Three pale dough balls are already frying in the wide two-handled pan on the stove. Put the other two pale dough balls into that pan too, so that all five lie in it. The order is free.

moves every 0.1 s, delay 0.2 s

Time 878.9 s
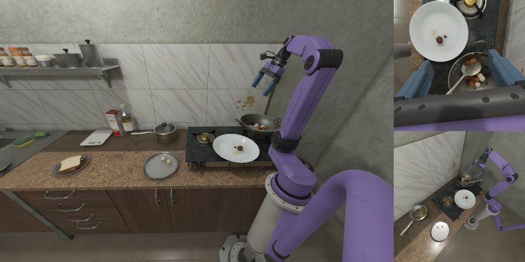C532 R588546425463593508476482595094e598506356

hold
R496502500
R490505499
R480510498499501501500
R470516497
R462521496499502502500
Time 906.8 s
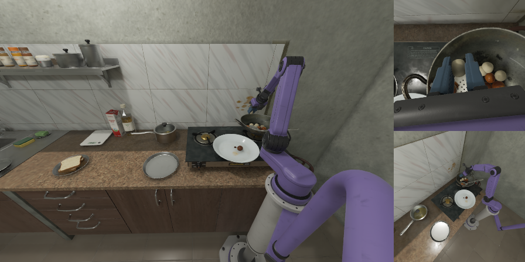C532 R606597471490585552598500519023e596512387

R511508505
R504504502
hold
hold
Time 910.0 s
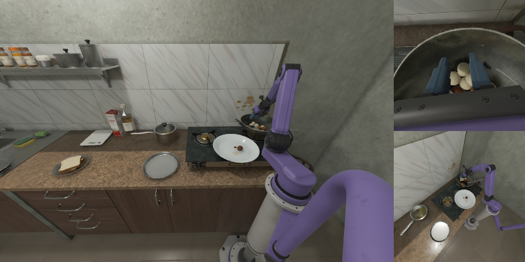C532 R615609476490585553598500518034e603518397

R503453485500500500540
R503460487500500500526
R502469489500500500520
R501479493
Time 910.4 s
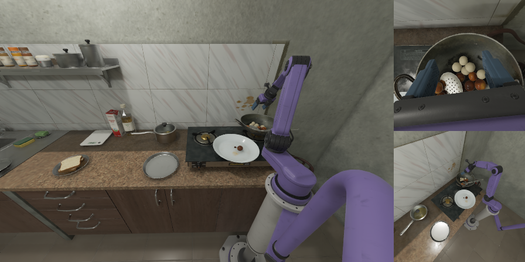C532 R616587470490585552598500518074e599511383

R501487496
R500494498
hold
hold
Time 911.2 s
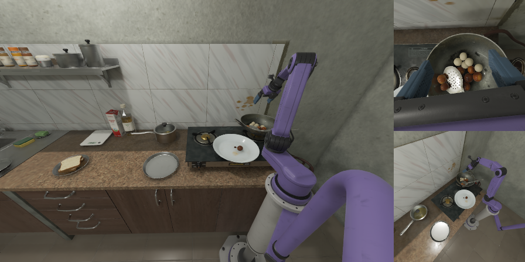C532 R616576467490585552598500518094e598508377

hold
hold
hold
hold
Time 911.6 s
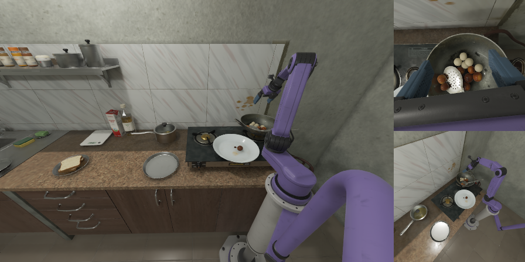C532 R616576467490585552598500518094e598508377

hold
hold
hold
hold
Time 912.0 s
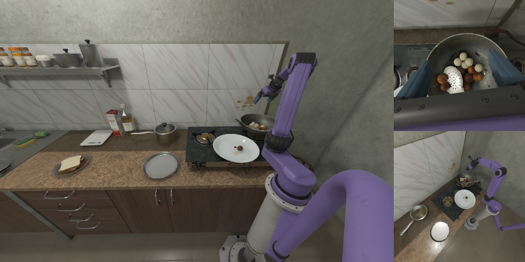C532 R616576467490585552598500518094e598508377

hold
hold
hold
hold
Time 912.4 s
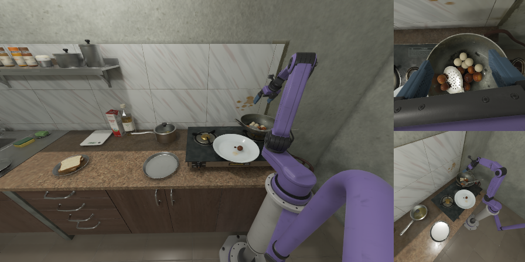C532 R616576467490585552598500518094e598508377

hold
hold
hold
hold
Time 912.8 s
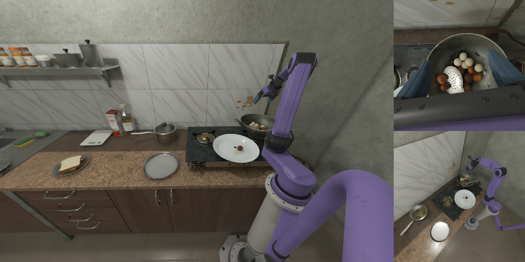C532 R616576467490585552598500518094e598508377

hold
hold
hold
hold
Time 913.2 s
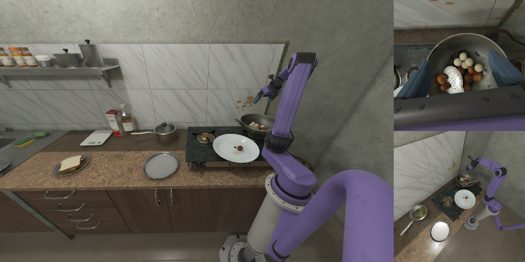C532 R616576467490585552598500518094e598508377

done
